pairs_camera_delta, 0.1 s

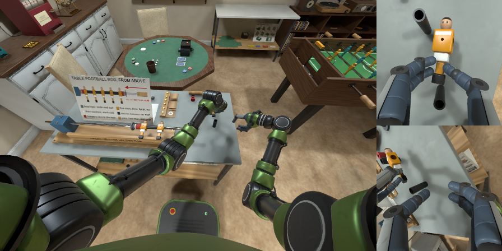R 297 -8 820, -41 19 89, 69 70 17, 33, tips 0 -25 145, 12 24 147, -12 24 147. L 169 -91 903, -10 21 97, 100 2 10, 13, tips 0 15 144, 12 -14 146, -12 -16 147. Base. Camera 1543, 0 -57 -82

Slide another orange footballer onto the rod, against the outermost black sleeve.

R: position x=+0 y=+0 z=+0 grip=-1 thumb thumb_x=+0 thumb_y=+0 thumb_z=+0 index index_x=+0 index_y=+0 index_z=+0 middle middle_x=+0 middle_y=+1 middle_z=+0 | L: position x=-15 y=+12 z=-62 rotation rx=+3.0 ry=+2.2 rz=-1.2 grip=-13 thumb thumb_x=+0 thumb_y=-10 thumb_z=-5 index index_x=+0 index_y=+8 index_z=-4 middle middle_x=+0 middle_y=+12 middle_z=-5 | base forward=+0 left=+0 turn_left=+0.0
